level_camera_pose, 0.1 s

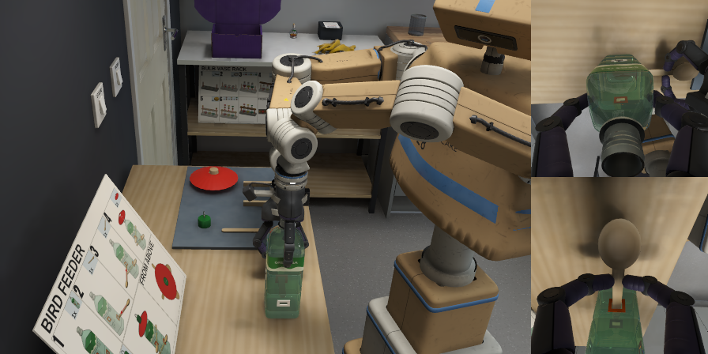R 61 762 957, 0 97 -22, 100 0 3, 8, tips 0 -14 130, 0 11 131. L 63 652 860, 0 100 1, -3 -1 100, 66, tips 0 43 146, 0 -40 147. Base. Camera 812, 2 50 87, 100 -3 0
R515690489500597478600500503008t500500500i500500500 L516663465500600501497499600066t500500500i500500500 B500500500

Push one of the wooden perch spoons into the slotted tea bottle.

R515691485500597477600501503000t500503499i500495497 L516663465500600501497499600052t500495500i500509499
